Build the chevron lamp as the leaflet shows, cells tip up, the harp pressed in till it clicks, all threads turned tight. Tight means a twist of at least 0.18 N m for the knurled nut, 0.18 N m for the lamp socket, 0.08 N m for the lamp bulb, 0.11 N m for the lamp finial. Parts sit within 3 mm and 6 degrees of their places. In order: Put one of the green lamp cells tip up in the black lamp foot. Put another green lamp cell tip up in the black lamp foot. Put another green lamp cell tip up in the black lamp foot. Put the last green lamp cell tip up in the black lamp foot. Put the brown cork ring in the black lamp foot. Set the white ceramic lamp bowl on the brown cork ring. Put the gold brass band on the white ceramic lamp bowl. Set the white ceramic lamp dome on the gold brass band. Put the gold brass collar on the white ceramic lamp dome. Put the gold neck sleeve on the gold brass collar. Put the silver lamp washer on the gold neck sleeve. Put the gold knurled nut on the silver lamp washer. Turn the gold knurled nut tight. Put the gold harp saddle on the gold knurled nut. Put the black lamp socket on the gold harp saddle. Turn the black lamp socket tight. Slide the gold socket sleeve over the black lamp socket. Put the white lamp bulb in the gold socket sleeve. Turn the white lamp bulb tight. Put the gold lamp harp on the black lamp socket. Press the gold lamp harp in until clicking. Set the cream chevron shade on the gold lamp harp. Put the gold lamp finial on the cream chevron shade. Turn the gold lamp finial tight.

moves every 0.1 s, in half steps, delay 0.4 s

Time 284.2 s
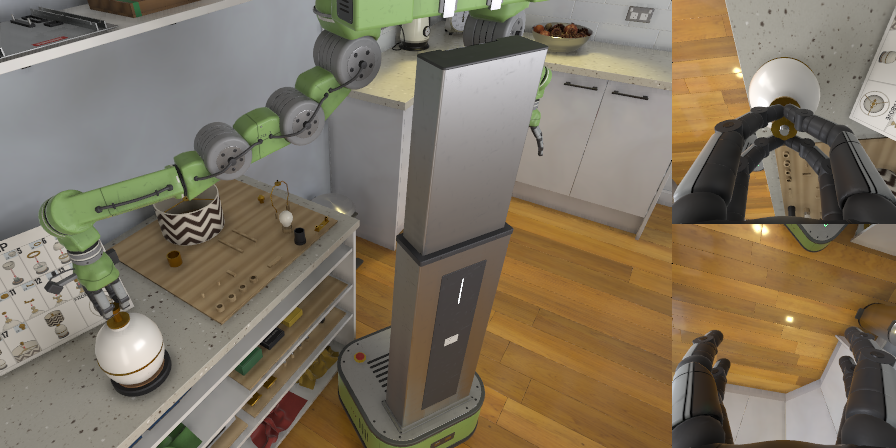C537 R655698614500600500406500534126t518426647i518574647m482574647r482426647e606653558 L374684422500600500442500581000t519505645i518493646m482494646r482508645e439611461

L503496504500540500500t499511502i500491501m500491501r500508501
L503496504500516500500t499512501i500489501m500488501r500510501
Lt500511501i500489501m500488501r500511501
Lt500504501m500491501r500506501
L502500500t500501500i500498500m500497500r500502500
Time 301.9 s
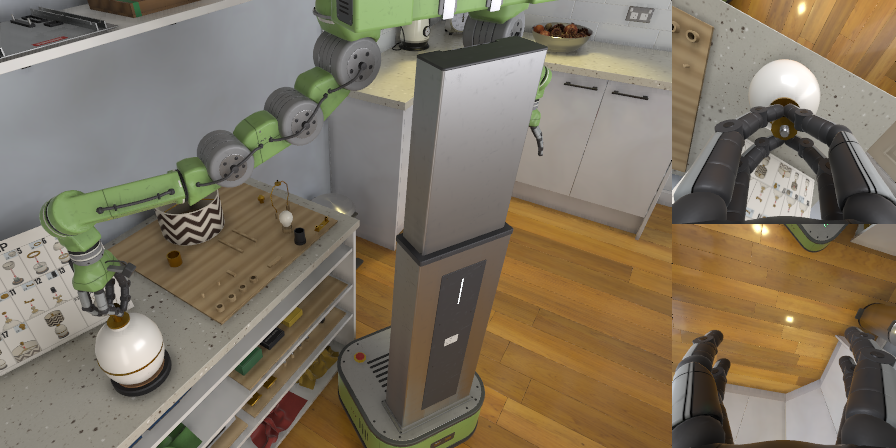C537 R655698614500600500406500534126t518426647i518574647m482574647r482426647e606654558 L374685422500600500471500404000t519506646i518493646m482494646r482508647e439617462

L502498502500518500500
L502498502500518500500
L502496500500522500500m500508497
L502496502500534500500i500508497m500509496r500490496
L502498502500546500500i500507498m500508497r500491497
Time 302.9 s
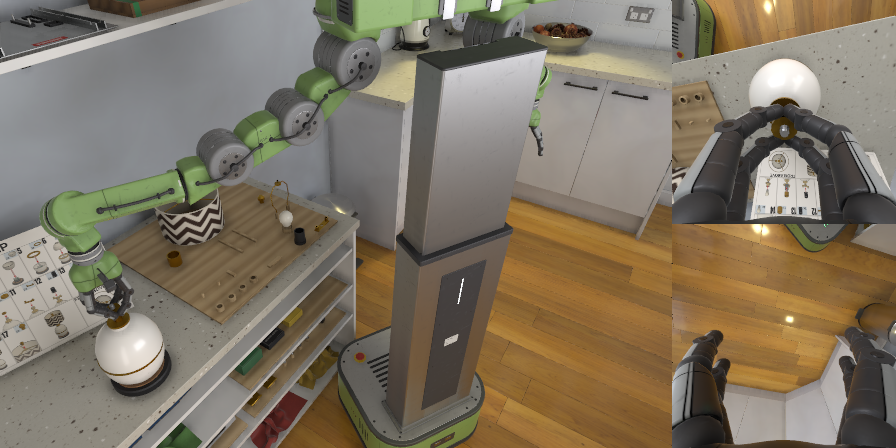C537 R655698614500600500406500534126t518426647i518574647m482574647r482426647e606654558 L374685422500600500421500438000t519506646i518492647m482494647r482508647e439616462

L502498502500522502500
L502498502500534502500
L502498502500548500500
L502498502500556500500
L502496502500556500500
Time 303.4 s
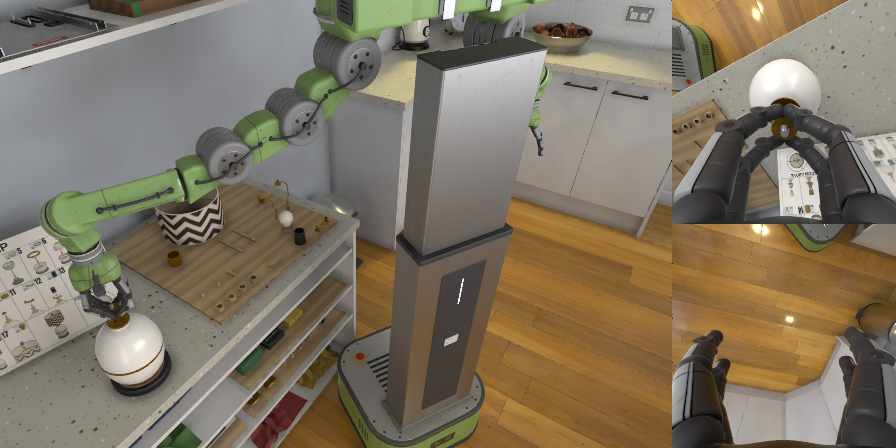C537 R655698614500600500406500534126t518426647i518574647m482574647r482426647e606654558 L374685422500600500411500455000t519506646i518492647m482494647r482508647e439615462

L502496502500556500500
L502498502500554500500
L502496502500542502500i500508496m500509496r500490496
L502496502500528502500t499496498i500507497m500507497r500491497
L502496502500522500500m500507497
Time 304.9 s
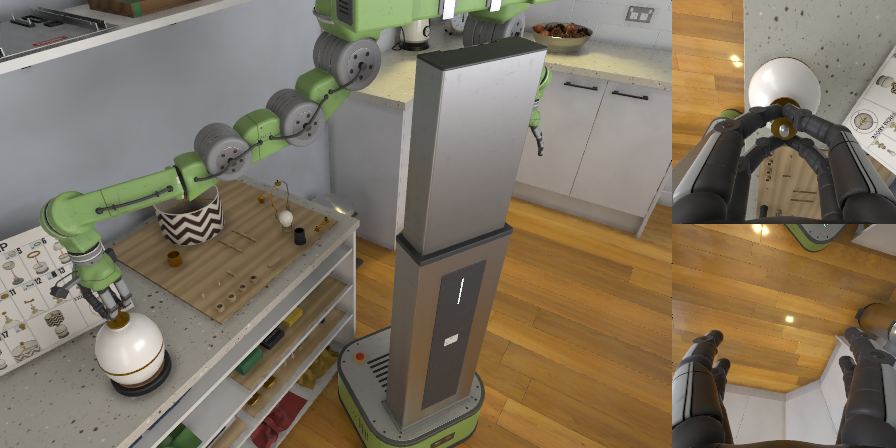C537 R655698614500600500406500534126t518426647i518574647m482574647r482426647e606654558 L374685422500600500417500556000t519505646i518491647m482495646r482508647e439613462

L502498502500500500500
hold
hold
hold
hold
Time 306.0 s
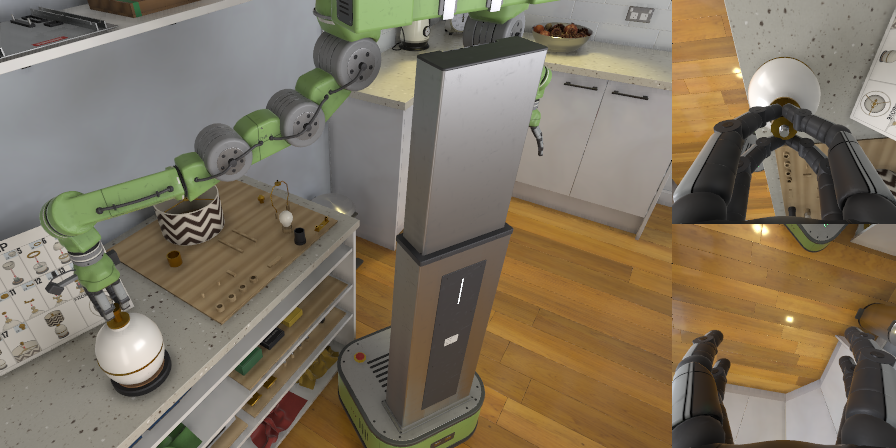C537 R655698614500600500406500534126t518426647i518574647m482574647r482426647e606654558 L374685422500600500429500570000t520504646i518491647m482495646r482508647e439613462

L502496502500518500500
L500496502500510500500
hold
hold
Lr500489495
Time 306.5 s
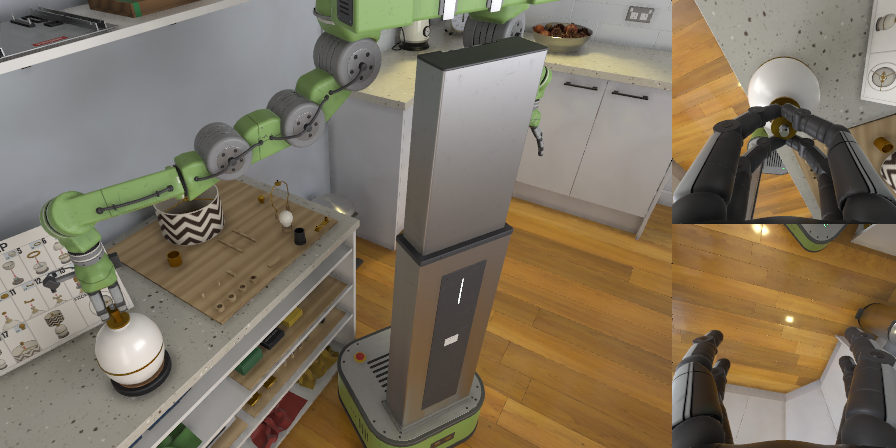C537 R655698614500600500406500534126t518426647i518574647m482574647r482426647e606654558 L374685422500600501449500586000t520503645i518490647m482496646r482508647e439612462

Lt499501500i500507497m500502498r500494497
Lt499510501i500498499m500492500r500504499
Lt499515501i500492499m500485500r500510499
Lt499516502i500491500m500484501r500511500
L502494502t498515502i500491500m500483502
Lt499505500i500495500r500504500
Lt499500500i500499500m500498500r500501500
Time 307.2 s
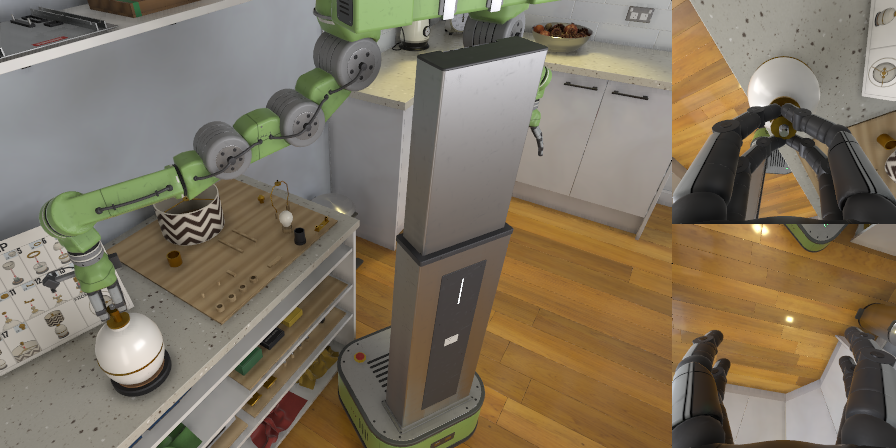C537 R655698614500600500406500534126t518426647i518574647m482574647r482426647e606654558 L374685422500600501451500587001t520505644i518488647m482495645r482510646e439612462

Lt500498500m500502500
hold
L502498500i500501500
hold
hold
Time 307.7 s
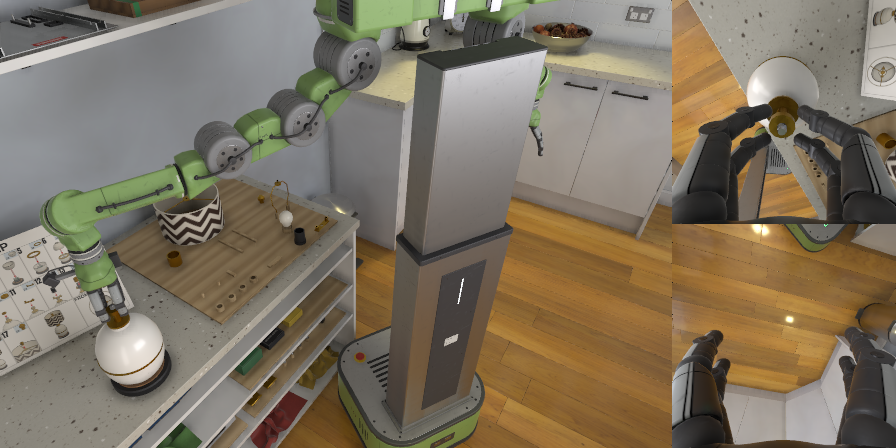C537 R655698614500600500406500534126t518426647i518574647m482574647r482426647e606654558 L374685422500600500451500587025t518521647i518479646m482478646r482520646e439612462

L502498502498484500500
L502498500498462500500t500496499i500505499m500505499r500495499
L502498502500430502500t500499500i500501500m500501500r500499500
L502498502500404502500t500497499i500504499m500504499r500495499
L502498502500392500500t500501501i500499501m500499501r500501501
L500496500500390500500
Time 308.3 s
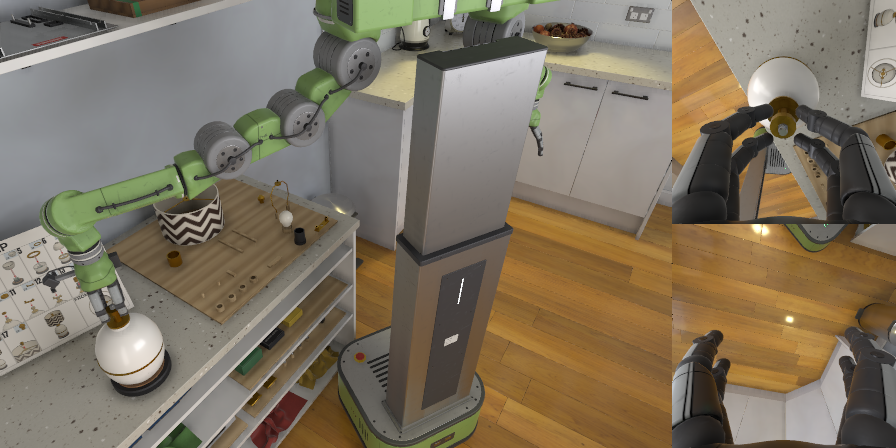C537 R655698614500600500406500534126t518426647i518574647m482574647r482426647e606654558 L374685422500600500444500583023t518520647i518481646m482480646r482520646e439613462

L502498500500388500500
L504500501500388500500i500499500m500499500r500501500
L502498500500390500500
L502498502500390500500
L502496500500390502500
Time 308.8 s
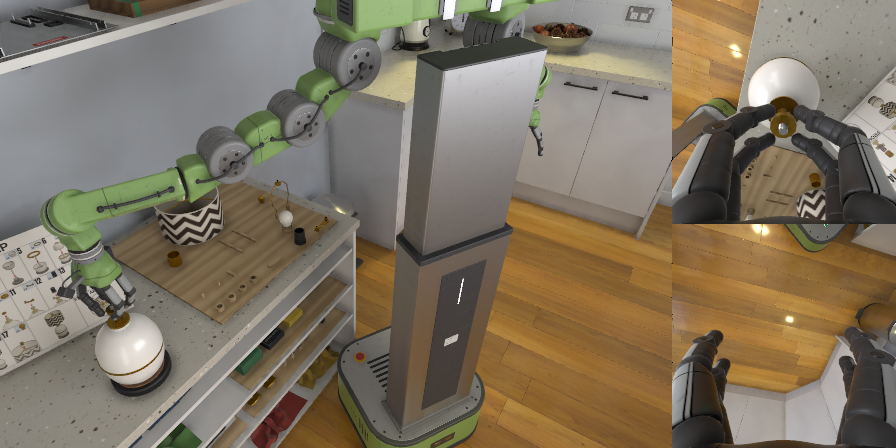C537 R655698614500600500406500534126t518426647i518574647m482574647r482426647e606654558 L373685422500600500400500509020t518518647i518482647m482482647r482518647e439616462

L502498502500388502500
L502498502502388500500
L502498502502390500500
L502498500500390500500
L502498500500388500500
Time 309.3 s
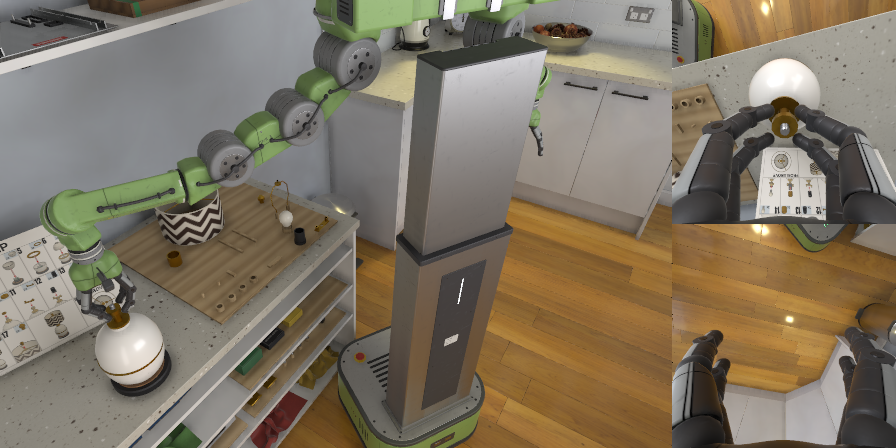C537 R655698614500600500406500534126t518426647i518574647m482574647r482426647e606654558 L374685422499600500439499421021t518519647i518482647m482481647r482518647e440618462

L502498500500390500500
L502498500500390500500
L502498502500388500500
L502496502500388502500
L502498502500390502500
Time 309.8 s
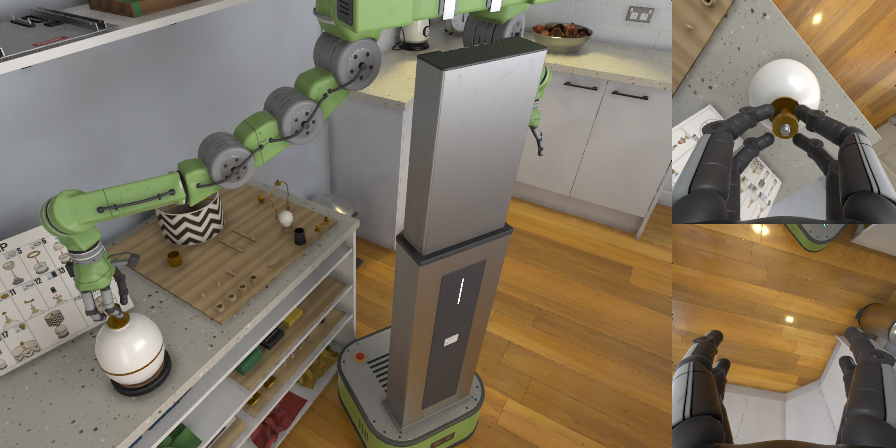C537 R655698614500600500406500534126t518426647i518574647m482574647r482426647e606654558 L373685422500600500535500406021t518519647i518482647m482481647r482518647e440618462

L504498499500394500500t500496500i500503500m500503500r500497500
L502498500500418500500t500494500i500505500m500505500r500495500
L502498500500448500500t500494500i500505500m500505500r500495500
L502498502500476500500t500494500i500505500m500505500r500495500
L502498500500492500500t500494500i500505500m500505500r500495500
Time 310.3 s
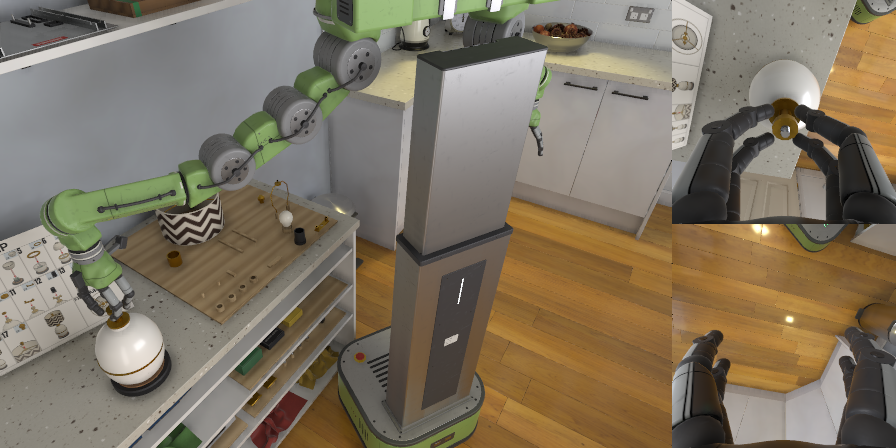C537 R655698614500600500406500534126t518426647i518574647m482574647r482426647e606654558 L374685422500600500598500479021t518518647i518482647m482481647r482518647e440619462

Lt500494500i500505500m500501500r500494500
Lt500494500i500505500r500494500
L502498502t500496499i500506499r500493499
Lt500496498i500503499m500504499r500495498
L500498502500512502500t500493497i500508497m500511497r500490496
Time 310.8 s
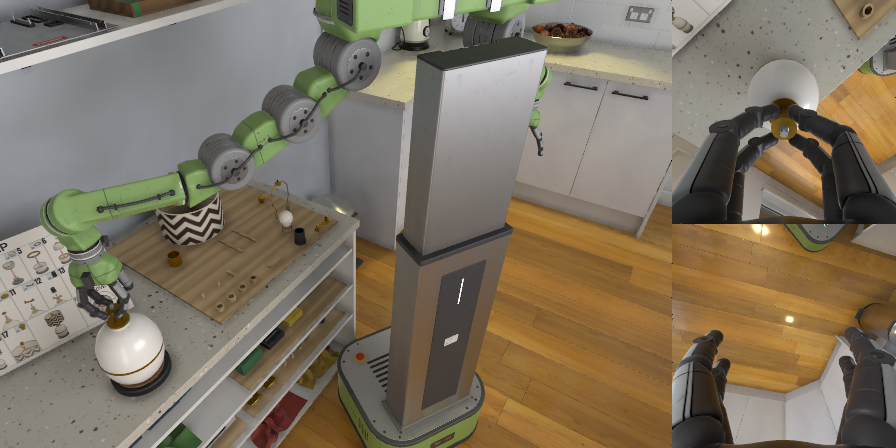C537 R655698614500600500406500534126t518426647i518574647m482574647r482426647e606654558 L373685422500600500599500513004t518509647i518489647m482487647r482512647e439619462

L500500502500534502500t500490495i500513494m500515494r500486493
L500498502500552500500t500489495i500514493m500515493r500484492
L502498502500558500500m500513494r500485493
L502498502500560500500r500486494
L503496504500560500500
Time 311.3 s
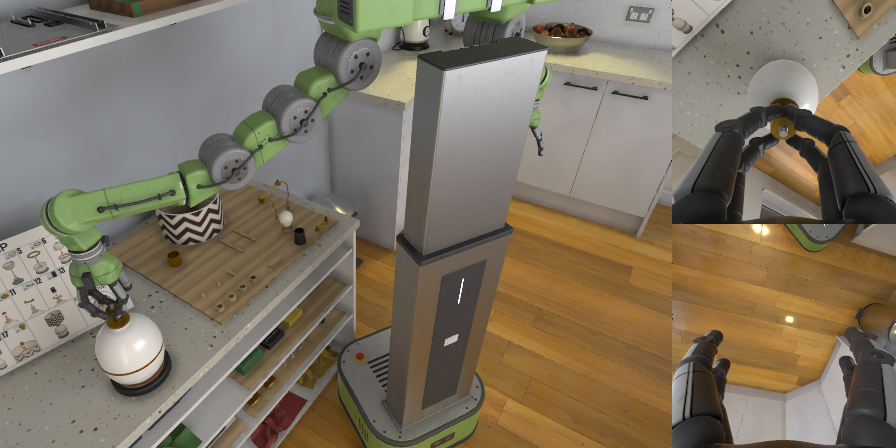C537 R655698614500600500406500534126t518426647i518574647m482574647r482426647e606654558 L374685422499600500600501506000t519505647i518492647m482489647r482509647e440620462

L503496504500558500500
L505496503500558500500
L504496501500552500500
L504496501500536500500m500507497
L504496501500524500500
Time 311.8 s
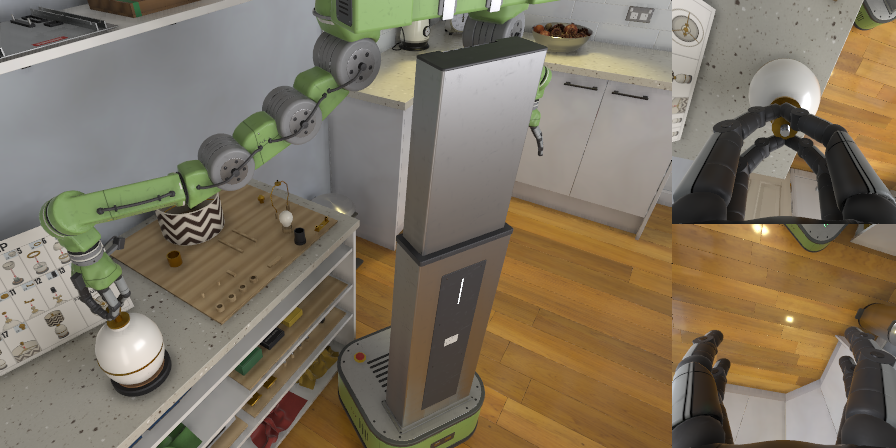C537 R655698614500600500406500534126t518426647i518574647m482574647r482426647e606654558 L373685422499600500590500456000t520501645i518490647m482495645r482507647e440619462

L505496503500520500500
L505496503500520500500
L503496504500520500500
L503496504500530500500
L503496504500544500500r500486494
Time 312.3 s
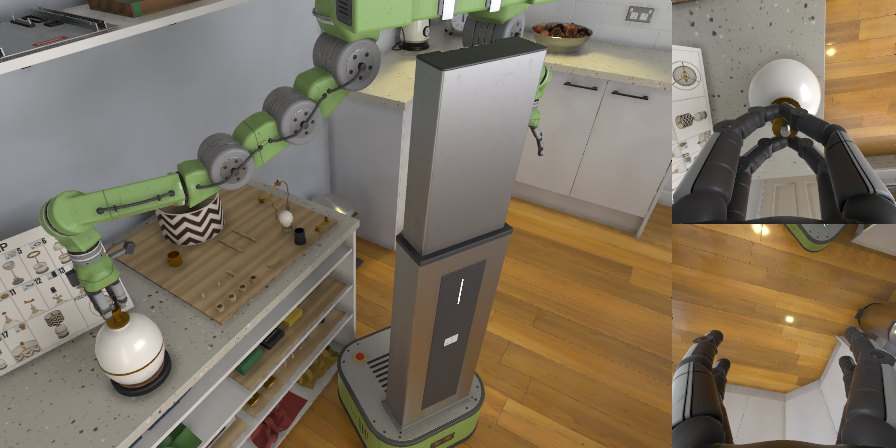C537 R655698614500600500406500534126t518426647i518574647m482574647r482426647e606654558 L373685422500600500570500429000t521501645i518490647m482499644r482507647e440619462

L503496504500554500500
L505496503500558500500i500515494
L505496503500552500500
L505496503500536500500r500483492
L504498501500524500500i500518492
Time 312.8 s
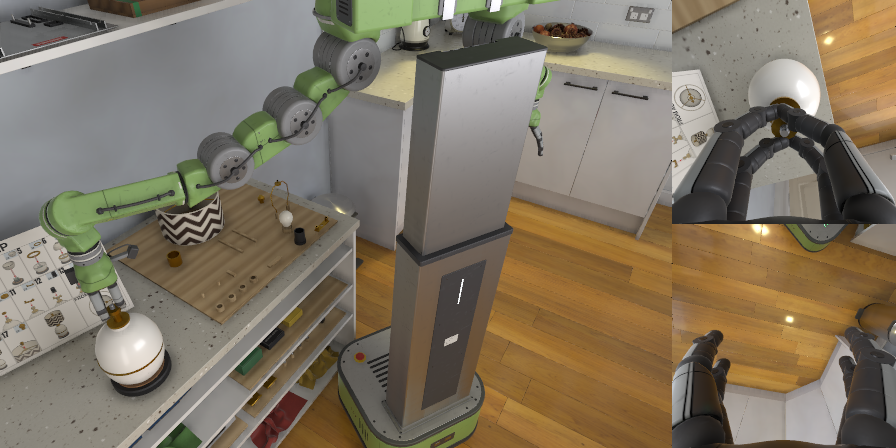C537 R655698614500600500406500534126t518426647i518574647m482574647r482426647e606654558 L373685422500600500547500412000t520497644i518491647m482501643r482509647e439618462

L504498501500522500500
L504498501500522500500
L504498501500520500500
L504498501500520500500
L506498499500522500500
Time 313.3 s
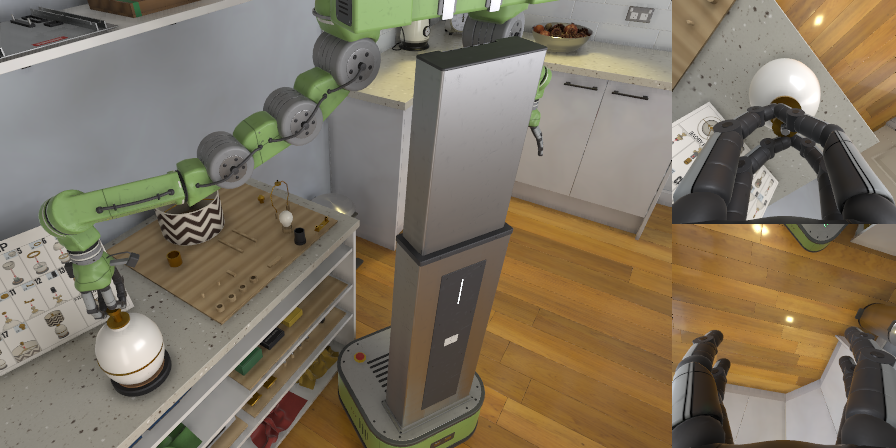C537 R655698614500600500406500534126t518426647i518574647m482574647r482426647e606654558 L373685422500600500515500401000t521496642i518488648m482502642r482511648e439617462

L506498499500522500500t498500500
L504500497500520500500
L504500497500520500500
L504498497500520500500
L504500497500528500500t498499501
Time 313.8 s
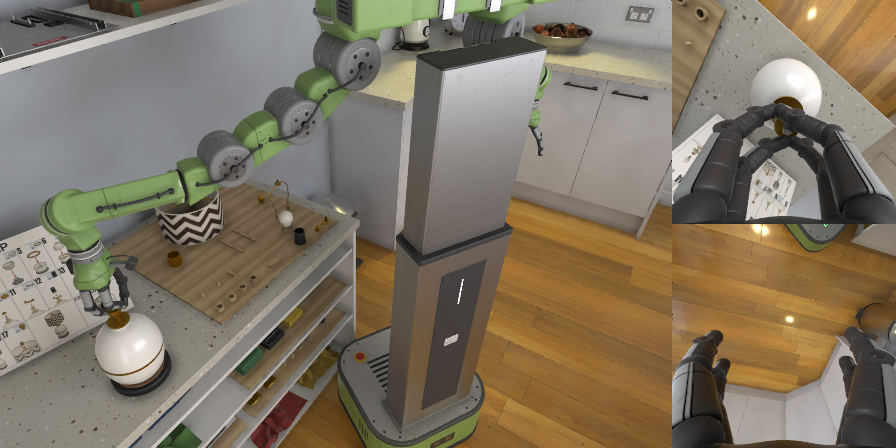C537 R655698614500600500406500534126t518426647i518574647m482574647r482426647e606654558 L373685423500600500497500400000t520496642i518487649m482499643r482507647e439617462

L503500495500544502500
L501500496500554502500
L501500496498558500500t498503501r500484493
L501500494498560500500i500520492m500503499
L499502494498560500500m500505498
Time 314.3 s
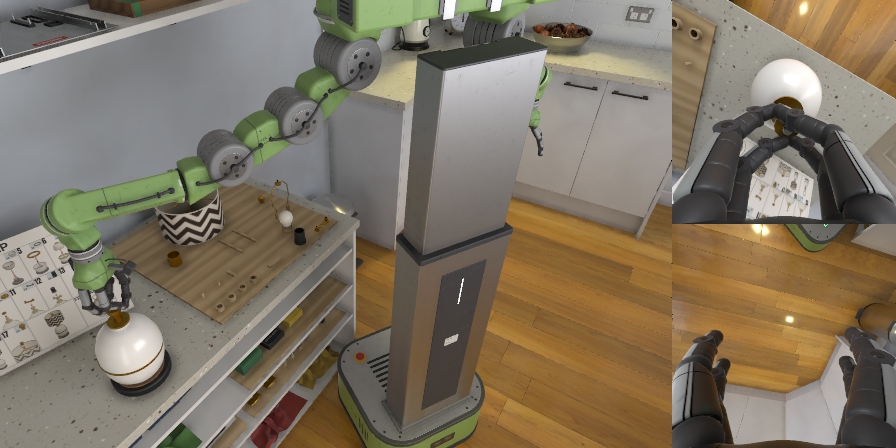C537 R655698614500600500406500534126t518426647i518574647m482574647r482426647e606654558 L373685423500600500476500403000t520494642i518487649m482499643r482510648e439617462

L499502494500558500500t498499500i500521491m500506497r500484492
L499502496500558500500t498501501i500519492m500505498r500488494
L500500498500560500500t498501501i500521491m500506498r500486494
L500500498500560500500t498501501m500505498r500485493
L497500496500550502500t498502502
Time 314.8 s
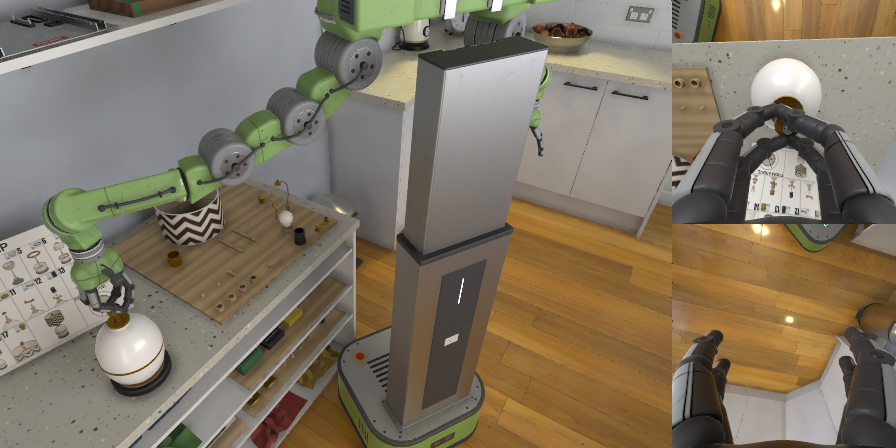C537 R655698614500600500406500534126t518426647i518574647m482574647r482426647e606654558 L374684423500600500431500428000t520495642i518487649m482499643r482506647e440617462

L495500497498536502500
L493500497498526500500i500521491
L493502497500522500500t499503501i500520491m500505498r500485493
L493502497500520500500t499501501i500522490m500507497r500484492
L494502499500520502500
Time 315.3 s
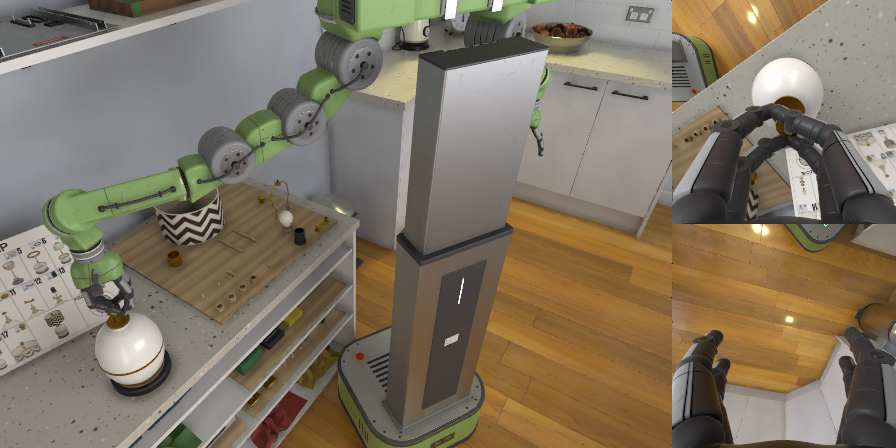C537 R655698614499600500406500534126t518426647i518574647m482574647r482426647e606654558 L375684423500600501405500468000t520493641i518486649m482498644r482508647e440616462

L496502499500528500500t498499500i500521491
L498500500500542500500
L498500500500554500500t498501500
L496500501500558502500r500487494
L496500501500558502500
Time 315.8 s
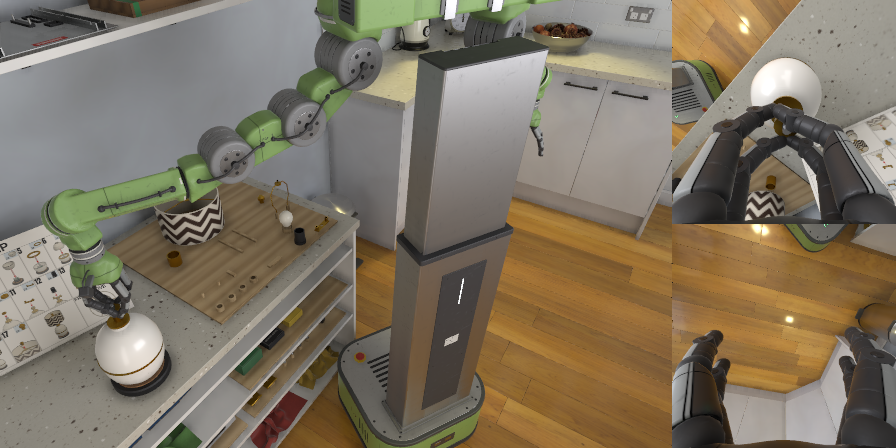C537 R655698614500600500406500534126t518426647i518574647m482574647r482426647e606654558 L374684422500600500401500487000t520495642i518487649m482497644r482508647e439615462

L496500503500558500500t498501502
L496502503500552500500t498502502
L496502503500538500500t498503502m500504498
L496502503500526500500t498505503i500520492m500501500r500485494
L496502503500522500500r500484493
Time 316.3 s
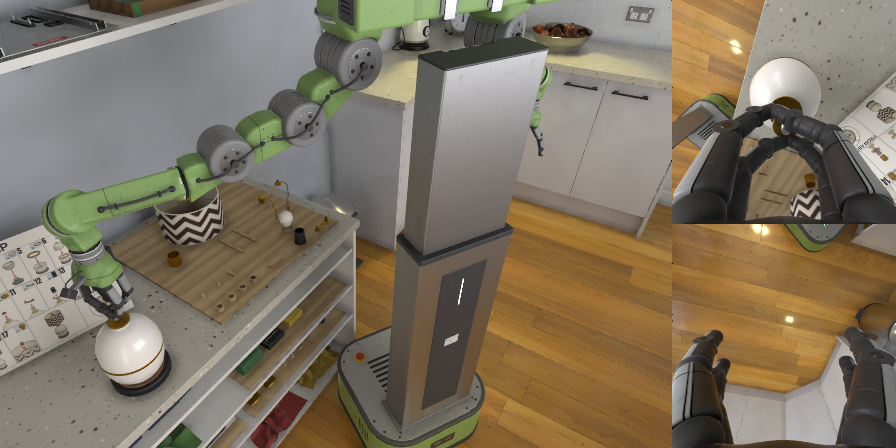C537 R655698614500600500406500534126t518426647i518574647m482574647r482426647e606654558 L374684422499600500406499533000t520493641i518486649m482500643r482509648e439614462

L496504503500522500500m500501500
L496504503500520500500r500484493
L498506502500528500500t498504502e502506500
L498508502502544500500t498500501i500520491m500504498r500482491
L498508502502554500500
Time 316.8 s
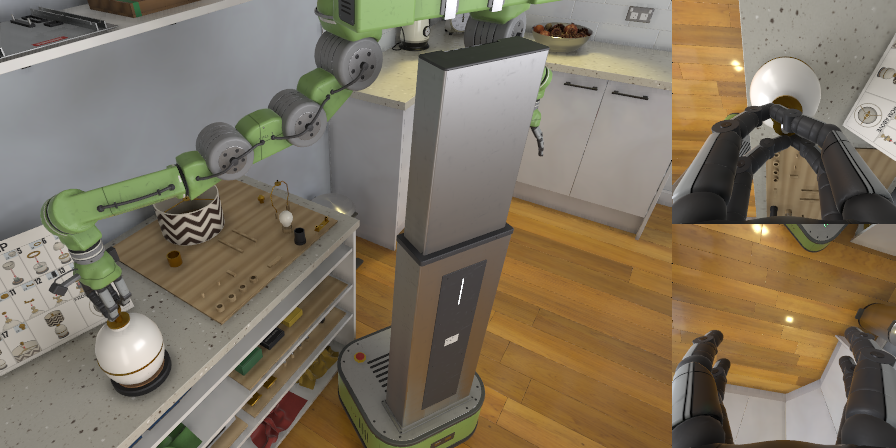C537 R655698614499600500406500534126t518426647i518574647m482574647r482426647e606654558 L374684422500600500419500558000t520493641i518486649m482501643r482510648e439613462

L498506502500558500500
L500508502500560500500t498505502i500519492m500500501r500484493
L500508502500560500500
L500510502502546500500t499503502i500522491m500502500r500482492
L500510502502524498500t499501502m500503499r500483492
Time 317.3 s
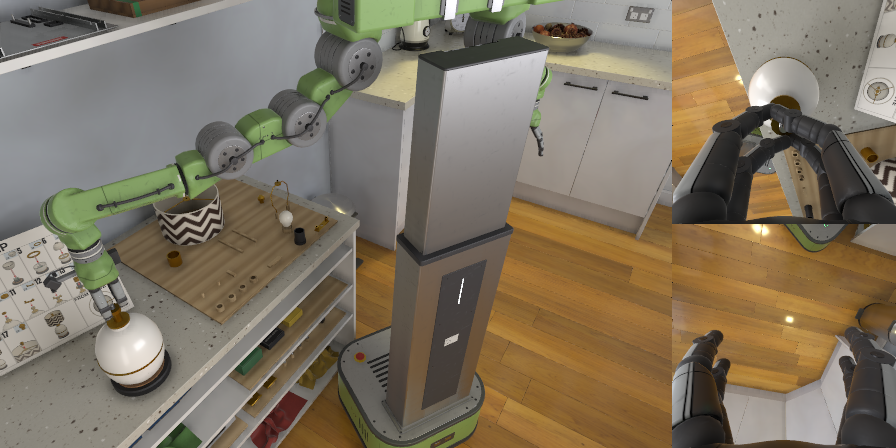C537 R655698614500600500406500534126t518426647i518574647m482574647r482426647e606654558 L374684422499600500443500582000t520492641i518486649m482502642r482511648e439612462

hold
L500508502500502500500i500519491
hold
hold
hold
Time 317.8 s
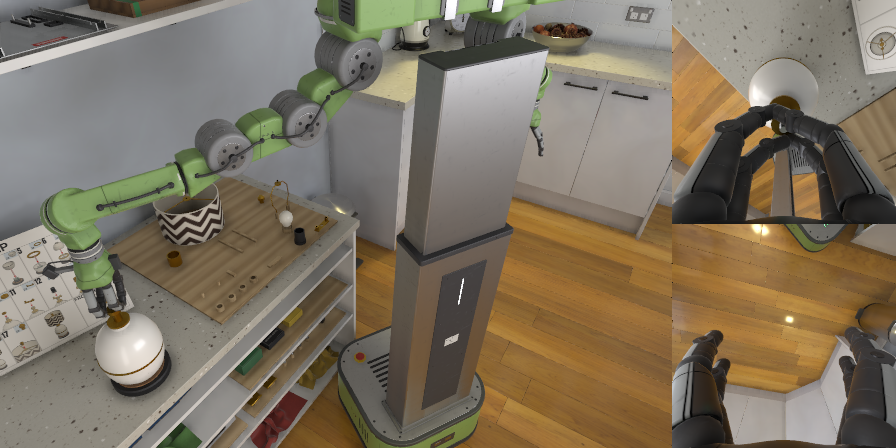C537 R655698614499600500406500534126t518426647i518574647m482574647r482426647e606654558 L374683422500600500477500597000t519494641i518489649m482501642r482509648e439610462

L500510502500518500500
L500510502500536500500
L500508502500540498500
L500508502502534498500
L500508502502526500500
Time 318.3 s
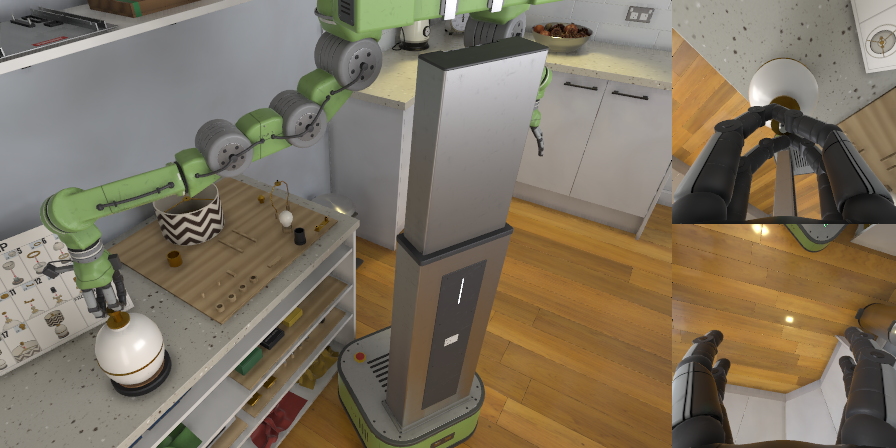C537 R655698614500600500406500534126t518426647i518574647m482574647r482426647e606654558 L374683422499600500479500598000t519494642i518489649m482501642r482510648e439611462

L500508502500518500500t499504502i500520492m500500501r500483493
L500508500500510500500
Li500520491r500482492
Lt499503502i500521490m500501500r500480491
Li500522490
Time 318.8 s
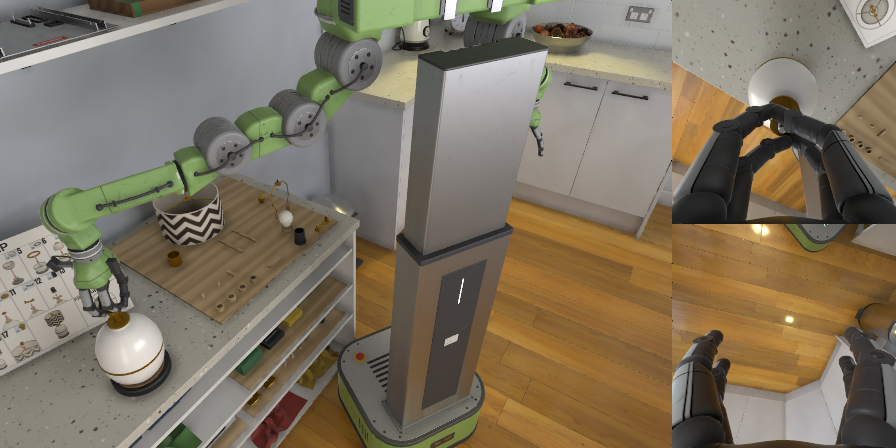C537 R655698614500600500406500534126t518426647i518574647m482574647r482426647e606654558 L374684422499600500507500600000t520493641i518486649m482503641r482511648e439610462

L500500500500500500500
hold
L498502498
hold
hold
Lt499506503i500517492m500497501r500485493
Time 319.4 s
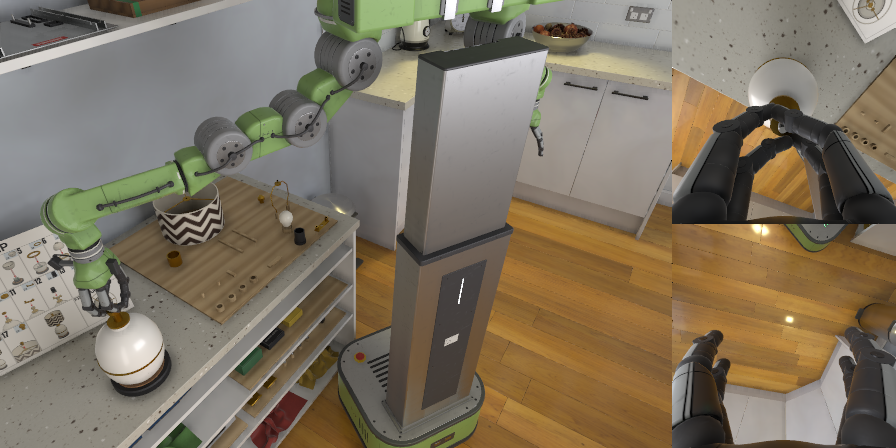C537 R655698614500600500406500534126t518426647i518574647m482574647r482426647e606654558 L374684422499600500509500600000t520493641i518487649m482503642r482512649e439610462

Lt499516505i500505496m500487504r500496496
Lt499524506i500495498m500478505r500506498
Lt499527506i500493498m500475505r500508498
Lt499531508m500471507
Lt499533509m500468508
Lt499511502m500469508r500501500
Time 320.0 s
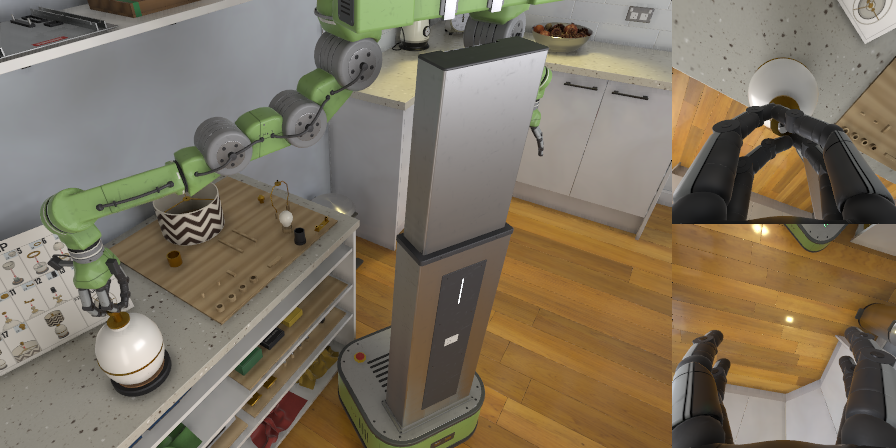C537 R655698614500600500406500534126t518426647i518574647m482574647r482426647e606654558 L374684422499600500509500600000t520495640i518486648m482503641r482513648e439610462

Lt499497500m500493502
Lt500492500i500501500m500506500
Lt500493500m500510499
hold
hold
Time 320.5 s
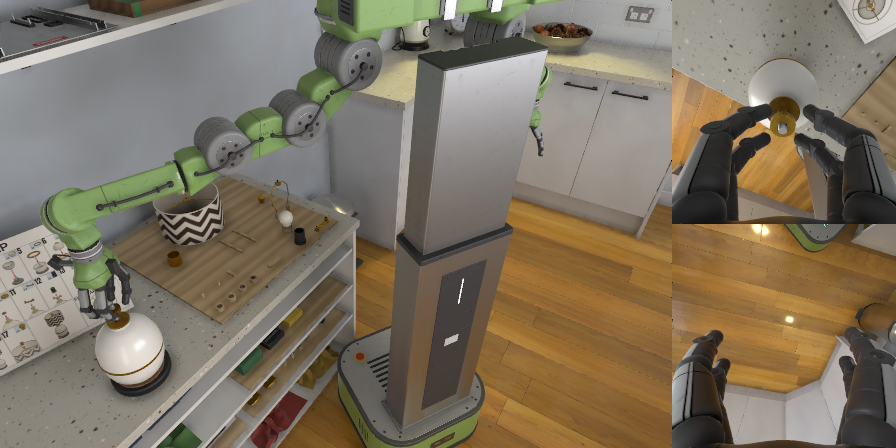C537 R655698614500600500406500534126t518426647i518574647m482574647r482426647e606654558 L373684422499600500510500600032t519528647i518480647m482471648r482520646e439610462

L505476505500502500500
L508456511t500498500i500502500m500503500r500498501
L516458523t500496499i500504499m500505499r500497500
L529472539t500493497i500509497m500510497r500492497
L544480561t500499500i500501500m500501500r500498500
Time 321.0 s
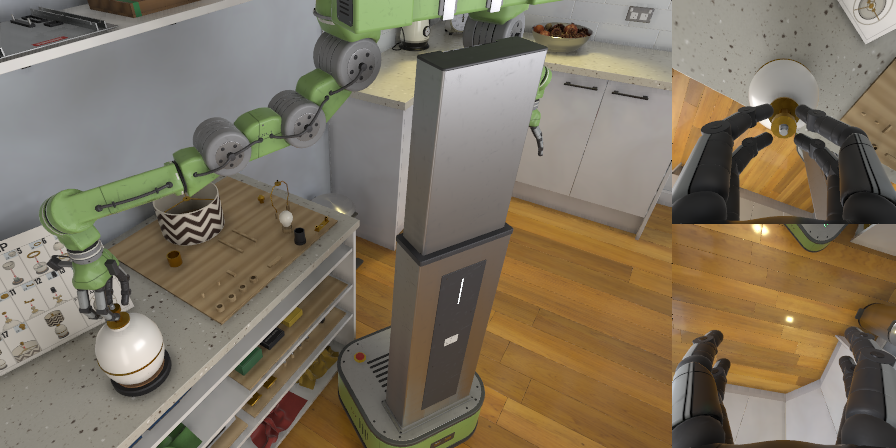C537 R655698614500600500406500534126t518426647i518574647m482574647r482426647e606654558 L374684422499600500510500600022t518519647i518481647m482480647r482520646e439610462

L552482574t500502501
L557488579
L555492578
L547498567
L541500560
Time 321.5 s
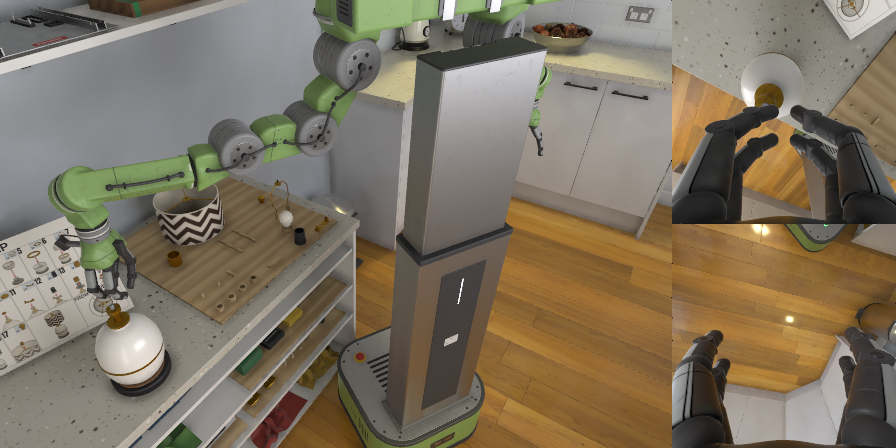C537 R655698614500600500406500534126t518426647i518574647m482574647r482426647e606654558 L380675432498600499511501599013t518515646i518486646m482486646r482515646e450617471

L549506570
L561512589
L566516596
L563516588
L551516570
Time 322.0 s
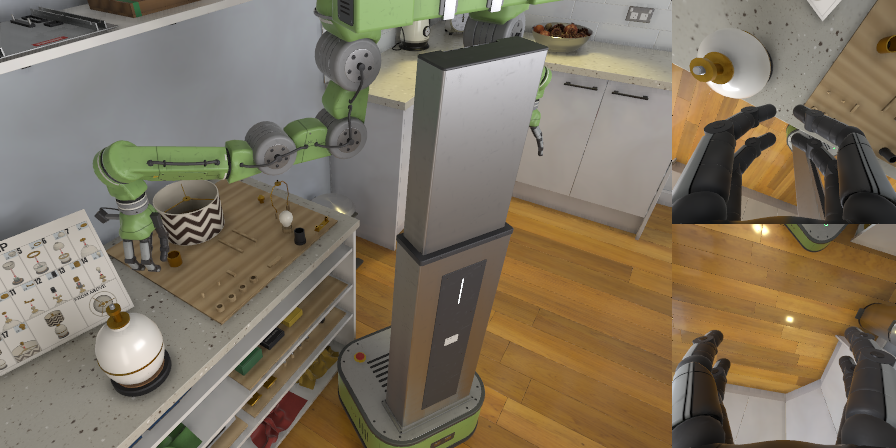C537 R655698614500600500406500534126t518426647i518574647m482574647r482426647e606654558 L392674450498600499511501599017t518517647i518484647m482483647r482517647e464623484

L535512549
L516508523
hold
hold
hold
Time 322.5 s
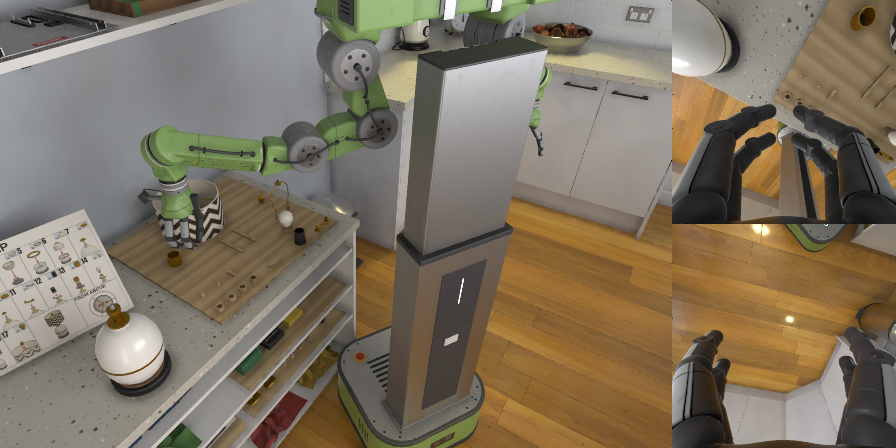C537 R655698614500600500406500534126t518426647i518574647m482574647r482426647e606654558 L407677471498600499511501599017t518517647i518484647m482483647r482517647e481629494

L502500500
hold
B498504500
B492514500
B484527500
